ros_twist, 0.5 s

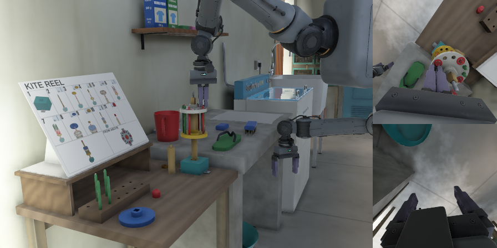R 389 52 598, 0 0 -100, 0 -100 0, 94. L 280 481 958, 1 -1 -100, 27 96 0, 7. Base. Camera -897 925 1147, 93 -30 -21, -31 -95 -3

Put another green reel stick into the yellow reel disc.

right_twist: {linear: {x: 0.000, y: 0.000, z: 0.000}, angular: {x: 0.00, y: 0.00, z: 0.00}}
right_gripper: {position: 0.094}
left_twist: {linear: {x: -0.001, y: 0.000, z: 0.005}, angular: {x: 0.00, y: 0.00, z: 0.00}}
left_gripper: {position: 0.022}
cmd_vel: {linear: {x: 0.000, y: 0.000}, angular: {z: 0.000}}
